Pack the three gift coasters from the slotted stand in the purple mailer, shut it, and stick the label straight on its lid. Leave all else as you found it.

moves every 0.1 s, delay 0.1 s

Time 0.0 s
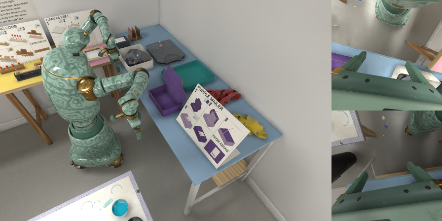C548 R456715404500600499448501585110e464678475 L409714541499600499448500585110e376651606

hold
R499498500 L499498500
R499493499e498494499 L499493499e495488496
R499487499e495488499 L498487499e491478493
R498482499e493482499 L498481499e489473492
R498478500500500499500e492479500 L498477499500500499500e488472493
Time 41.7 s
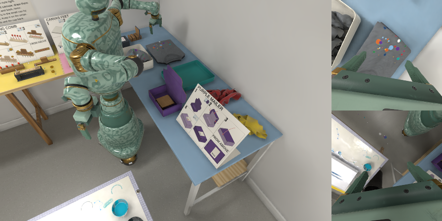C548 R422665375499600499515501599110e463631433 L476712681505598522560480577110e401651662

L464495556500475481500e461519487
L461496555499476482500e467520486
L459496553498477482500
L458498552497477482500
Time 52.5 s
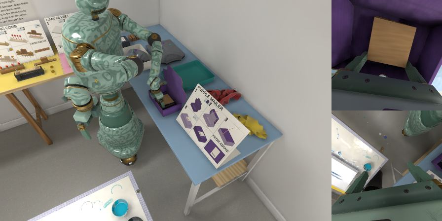C548 R423665375499600499515501599110e463631433 L487758495515599508548500412100e480667555

L500500500500500500500
L500499500500500500497
hold
L500499500500500500510
hold
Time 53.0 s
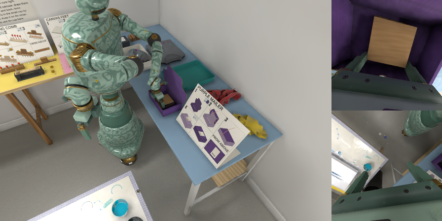C548 R423665375499600499515501599110e463631433 L487758495514599508548500412100e480667555

hold
hold
L499498501
L499489501
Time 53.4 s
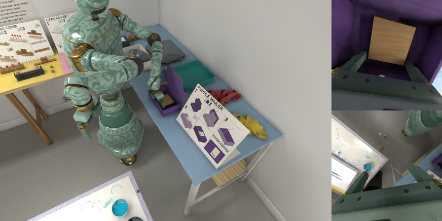C548 R423665375499600499515501599110e463631433 L487758495514599508548500412110e480667555

L500477500
L501463500
L500454501e510465507
L497450502500500500500e509461507
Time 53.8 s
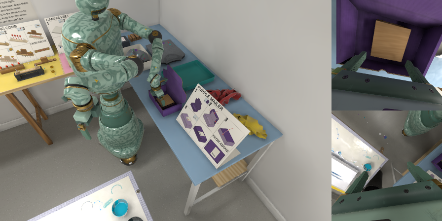C548 R423665375499600499515501599110e463631433 L488749495515599508548500412110e482661556

L494454502e506465505
L494471501
L497489501
hold
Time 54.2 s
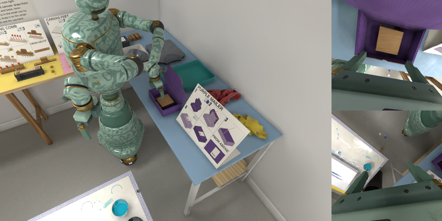C548 R423665375499600499515501599110e463631433 L486732496515599507548499412110e485648559

hold
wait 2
L499500500
L499500500
hold
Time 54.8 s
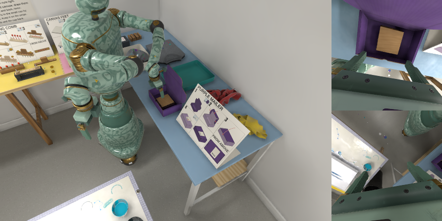C548 R423665375499600499515501599110e463631433 L486732496514599508548500412110e485648559

hold
B499499501
B497495506
B493488513
B490482520
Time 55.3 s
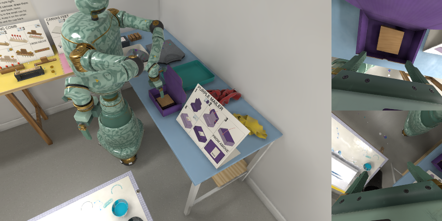C548 R424665375499600499514501599110e463631433 L485732496514599508549500413110e484648558

B487476527
B484471532
B481467537
B480464540
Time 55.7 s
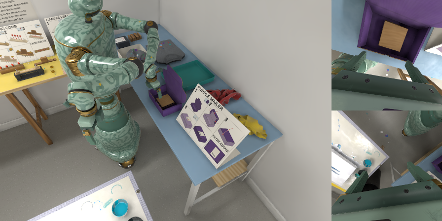C548 R428665368499600499506501600110e463631430 L480732494514599509556500417110e475648557

B479462542
B479462543
B479462542
B480464540
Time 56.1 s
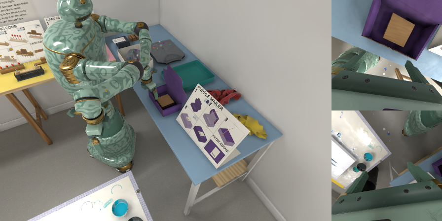C548 R437665359499600499494501600110e463631425 L473732491513599511565500424110e460648552

B482467537
B484471533
B486475527
B489481521
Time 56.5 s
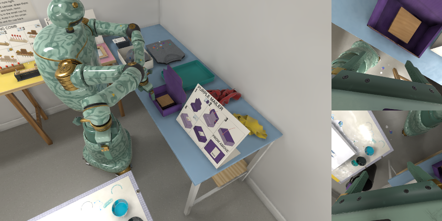C548 R445665353499600499484501599110e465631421 L467732487511599512573500431110e448648547

B493488514
B496494507
hold
hold
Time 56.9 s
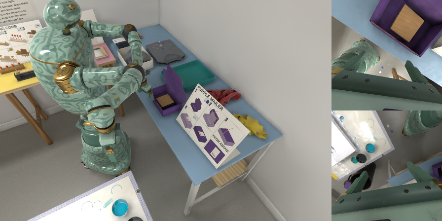C548 R448665351499600499480501598110e465631419 L465732486511599512575500434110e443648544

hold
hold
R495499496495497506460 L502494504500506501460
R490498491489494512460 L504487509501512503460
R488496488483490518460 L507484514501516504460
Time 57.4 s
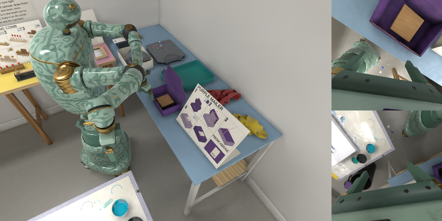C548 R447665350497600497479502598092e465632419 L465731487511599512573500432101e443647545

R488493487480486523470 L510483517501517504469
R490491489479484527500 L513483522501520504500
R494490491480483529500 L515482525501522505500
R499489494482482530500 L516482528500522505500
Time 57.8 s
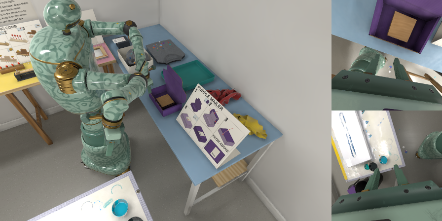C548 R442662345470590468458517589040e466650425 L470724494508599511554505416040e442645553

R503489497484481530500 L516482529500521504500
R506491500485481531500 L516483529500520504500
R510492503486481532500 L516483528500520504500
R513494506487481533500 L517483528500520504500
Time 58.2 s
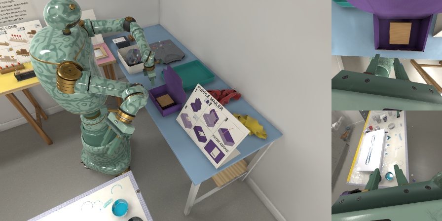C548 R444658344449560438430512570040e461672432 L477717505505599509525507403040e440644563

R516495508488482534500 L517483529500520504500
R518497511488482535500 L517483529500520504500
R521498513489483536500 L516483529500521504500
R523500515489484536500 L516483528500522504500
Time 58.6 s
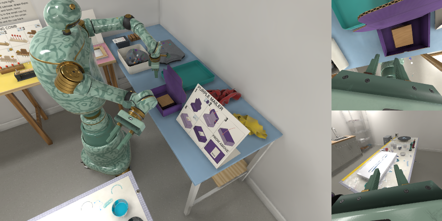C548 R451656347448521417415483549040e449692439 L484710517502600508496508400040e438644570

R524502516489484537500 L517484529499522503500
R526503518489485537500 L516485528499522504500
R528503521488486537500 L516486529499523504500
R530503524487486536500 L514490525498522503500
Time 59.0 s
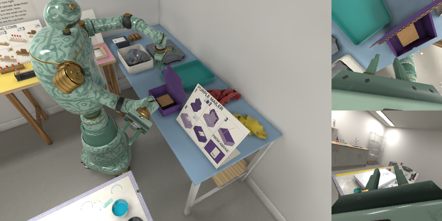C548 R462656354468484407424445536040e432706443 L491704529498600506465505407040e437644574

R532503525485487536500 L511495521498520503500
R534502528484487535500e461520487 L508500516499517502500
R536502530482488534500e465518483 L506503512500514502500
R538501533480488533500e471513484 L503503506500508501500
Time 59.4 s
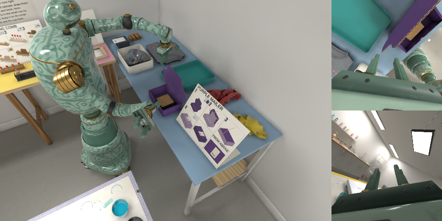C548 R476658366501456410453420538040e416715443 L496701538495600504439500421040e437646574

R541500535479488532500e477509486 L501501502500503500500
R542498539477488531500
R543499541475488529500
R543500543473488527500
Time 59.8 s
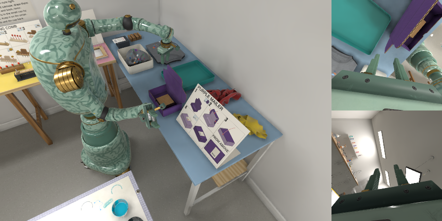C548 R493659381539441429484420558040e406719437 L497702540495600505433500426040e437647574

R543501545472487526500
R542503547471487525500
R540504548471487523500
R538507549470486521500
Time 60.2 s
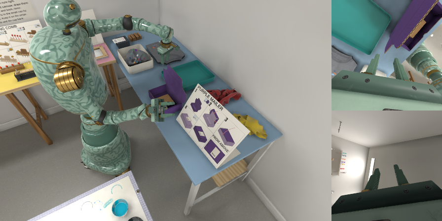C548 R510660400571441462499445584040e404720432 L497702540495600505433500425040e437647574

R535509548469486520500
R531512546468485520500
R527514544467485519500
R523515542467484517500
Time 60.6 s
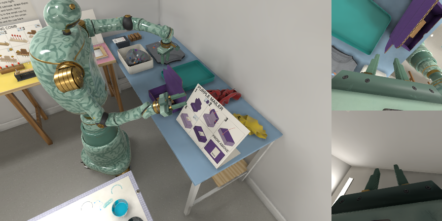C548 R525665420590457501492485599040e409719426 L497702540495600505433500425040e437647574

R519516539467483516500
R515517536468483516500
R511518533468482515500
R507517530467481514500
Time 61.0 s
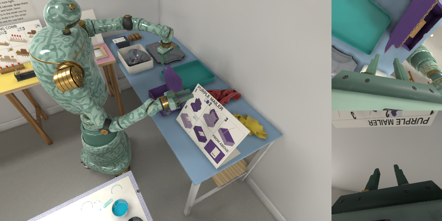C548 R533674437593489535469526591040e418715411 L497702540495600505433500425040e437647574

R503516527467480514500e536463459
R500514526468479513500e538460470
R498511526468478512500e540458481
R497509528469477511500e543456493
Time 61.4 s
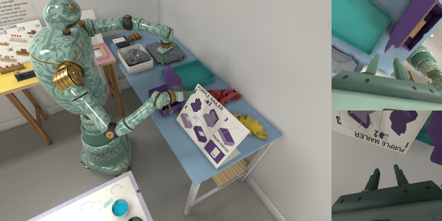C548 R535682449579528555439553560040e432702395 L497702540495600505433500425040e437647574

R496506531470476511500e544456508
R495506535470475512500e545457523
R493507540470476513500e543457537
R492516542470479515500e537460548
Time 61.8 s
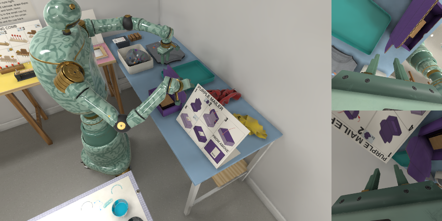C548 R533687461551564557418556510040e449685398 L497702540495600505433500425040e437647574

R491522539471484515500
R492526526475491514500
R494523512481497511500
R496515502489500506500
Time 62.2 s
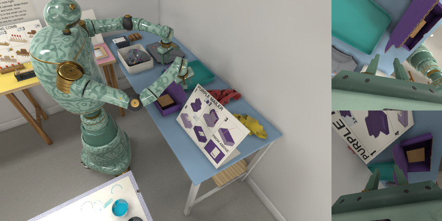C548 R530695476523591534410534471040e462670418 L497702540495600505433500425040e437647574

R498505500496501502500
R499500499
hold
hold
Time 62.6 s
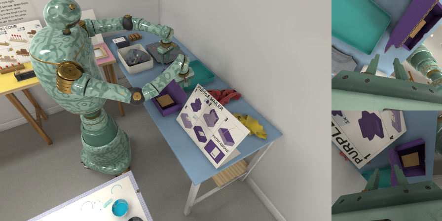C548 R529699476518595525408525469040e463668423 L497702540495600505433500425040e437647574

hold
R502510502
R504521505 L499502500
R504527507 L498514503
R504527506 L496528506e497513506
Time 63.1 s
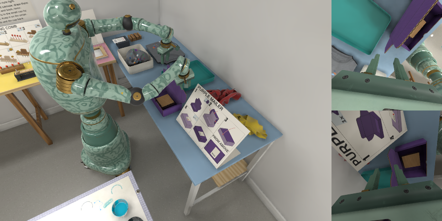C548 R530704477518595525408525469040e462669424 L497702540495600505433500425040e437647574

R503531503 L495535506
R501533501 L496535503500501500500
R500530499 L498531501
R498525499500501500500 L498525500
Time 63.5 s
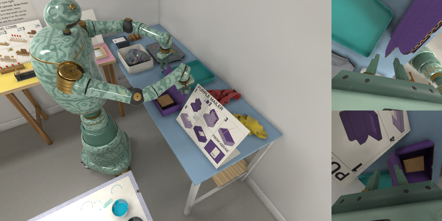C548 R532716479517595525408525469040e461674427 L496715542494600505433500426040e436654575

R495515498501503500500 L495515499500497500500
R491507496502507501500 L491506496500492500500
R488502494506518505500 L488501491500483499500
R485503493510528509500 L488499487500474499500
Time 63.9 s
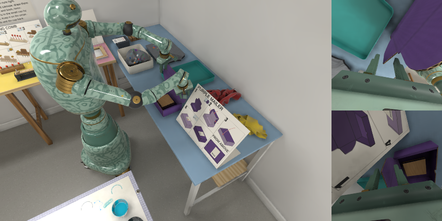C548 R529724478518595526406525476040e458680424 L493723541494600504439500421040e435658576

R485503494512533510500 L490499487500470499500
R487504496512535510500 L492500488500469499500
R487504498512536509500 L494500487500469499500
R487505500510536507500 L496500486499468499500e502492498
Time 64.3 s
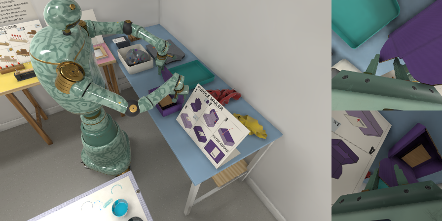C548 R524725476520593532403514520040e455685417 L490723537494600503472501404040e434656577

R486506502509536505500 L498500485499468499500
R486506504508536504500 L499500485499469499500
R486505506507535501500 L501499485499469499500
R488504508505533498500 L503499486499470498500
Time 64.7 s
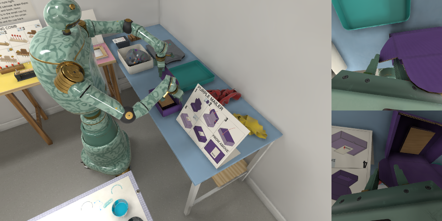C548 R519727476531590531426503567040e449692412 L489723532495600500517501401040e435654576

R489503510505525496500 L503499487500476498500
R491501511505516495484 L503500489500484498484
R494501509505509495500 L502500492500490497500
R496502506503506495474 L501500495501494497472
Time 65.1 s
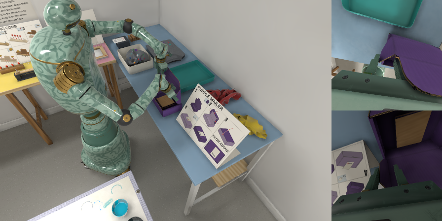C548 R515728480546586523456500590025e444698413 L490723527498600499550500413028e436653574

hold
L500500501
hold
hold
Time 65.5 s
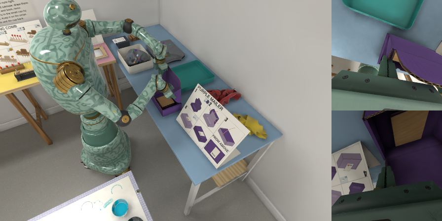C548 R514729481551583522461500592002e442700414 L490724525500600499554499416002e437652573

R494507496507500490500 L491506497506499490500
R487513492512501481500 L483514493511499480500
R483518489514501476500 L479519489514500476500
R485519490513500477500 L481520491513500477500
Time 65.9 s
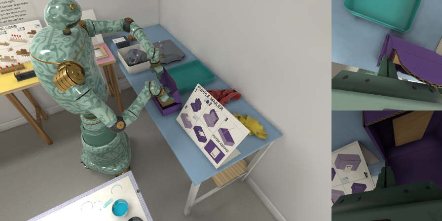C548 R511732479566569529460499592002e435704407 L486727524519598509554497416002e436652576

R489520491512497477500 L483521493514503478500
R491520491509494480500 L485520496514505482500
R493513493505495489500 L491512498509504490500
R495507496 L497505499504501497520
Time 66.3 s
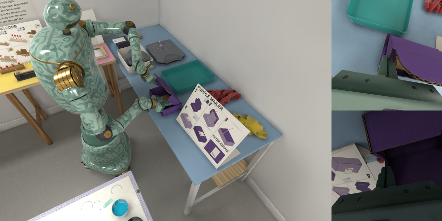C548 R507739477582539542455500589002e417712398 L479735521548584524548498412002e437655572

L500501501
hold
hold
L498497499
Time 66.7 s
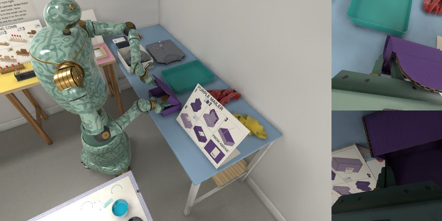C548 R507739476582537542454500589002e415713398 L479736521548584526548499412022e437656570

R499504499500500502500 L492485495
L483472491500501500500
L474463485503507504500
L471461481507514508500
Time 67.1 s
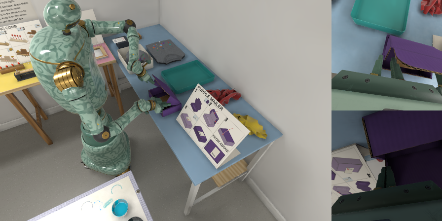C548 R507739476583537542455500589002e414713398 L474728518548584525547499412022e438652570

R499503498 L478459480510521510500
R500503497 L489457483511524511497
L503458486511527513500
R500504497 L515462487511529514497
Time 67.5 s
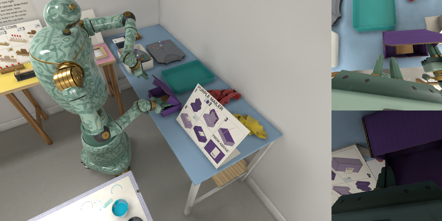C548 R507739476582537543454500589002e415713398 L467711511544587523517517403019e439638567

L527472489510530514500
L534481492510530513500
L538492494509531513500
L539500494508532512500
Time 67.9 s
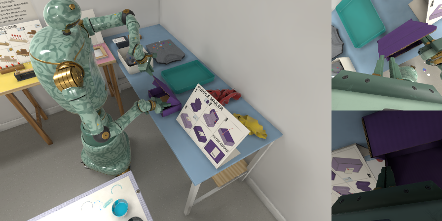C548 R507739476582537543454500589002e415712397 L478700507535592519471530409016e439635566

L536508494508532511500
L530514493507532511524
L524518494507532510500
L518519495506530508519
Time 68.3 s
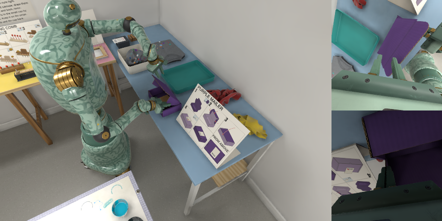C548 R507739476582537543454500589002e415712397 L492704504526595515430529435040e441644560

L505518494504520504500
L492516492501508501506
L487516492
L488520494
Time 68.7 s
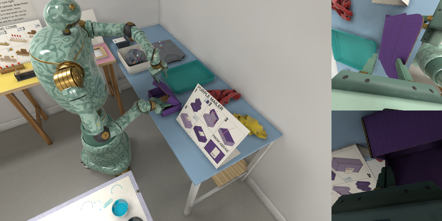C548 R507740476582537543454500589002e415712397 L493711502525596513415528455052e442651557

L492525496
L497528499
L502527501501500499500
L505524503502500498494
